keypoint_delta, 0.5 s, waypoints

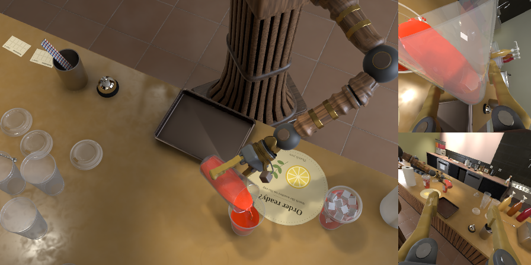R -173 960 1154, 8 15 -98, -100 1 -8, 100. L 53 1262 455, -79 48 -39, -52 -85 1, 85. Camera 1468, -1 90 43, 100 1 0

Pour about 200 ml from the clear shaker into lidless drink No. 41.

R500500500 L506497493504500503478487521
